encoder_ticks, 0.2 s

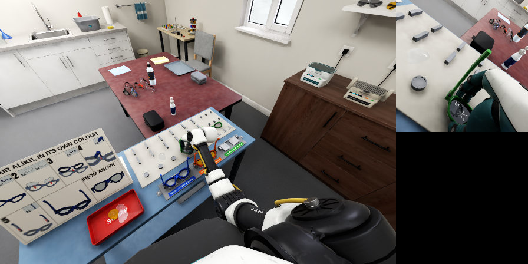R joints 20 1 81 23 -66 -22, 553 -169 25, 0 15 -99, 93 36 6, 39, tips 15 20 124, 24 74 125, 6 74 125, -10 42 56, -22 42 51. Torso joints 462. Base. Head -23 47. Camera 65 -34 714, 63 -26 -73, -39 -92 0
2278,2061,2969,2305,1296,1801,39,15,20,124,24,74,125,6,74,125,-10,42,56,-22,42,51,462,0,0,2048,1787,2584

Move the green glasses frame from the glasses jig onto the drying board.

2278,2061,2970,2305,1295,1801,41,15,18,124,24,76,125,6,76,125,-10,41,57,-22,42,51,462,0,0,2048,1787,2584
